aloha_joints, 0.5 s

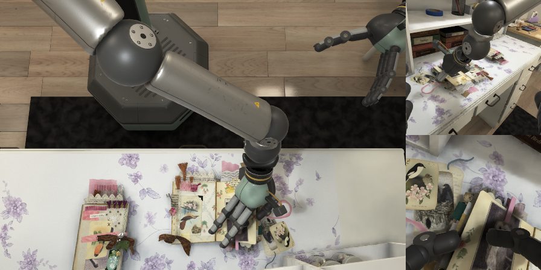R joints 73 2 -121 36 -56 -28 -124, 738 -226 32, 46 -48 -75, -32 -88 36, 24, tips 0 -22 129, 23 101 131, 0 20 130, -23 101 131. L joints 72 28 -84 40 -59 69 111, 651 110 243, -7 -98 -20, -100 5 8, 126, tips 0 76 145, 23 -74 147, 0 -74 147, -23 -74 147. Torso joints 770. Camera 653 -313 929, -17 17 -97, 71 71 0
[1.250, 0.487, -1.466, 0.691, -1.033, 1.211, 1.945, 1.00, 0.000, 0.076, 0.145, 0.023, -0.074, 0.147, 0.000, -0.074, 0.147, -0.023, -0.074, 0.147, 1.280, 0.033, -2.113, 0.630, -0.976, -0.483, -2.173, 0.19, 0.000, -0.022, 0.129, 0.023, 0.101, 0.131, 0.000, 0.020, 0.130, -0.023, 0.101, 0.131, 0.770]

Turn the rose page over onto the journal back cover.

[1.250, 0.488, -1.465, 0.691, -1.033, 1.209, 1.945, 1.00, 0.000, 0.076, 0.145, 0.023, -0.074, 0.147, 0.000, -0.074, 0.147, -0.023, -0.074, 0.147, 1.331, 0.092, -2.102, 0.762, -1.019, -0.516, -2.120, 0.19, 0.000, -0.023, 0.129, 0.023, 0.103, 0.128, 0.000, 0.020, 0.130, -0.023, 0.103, 0.128, 0.770]
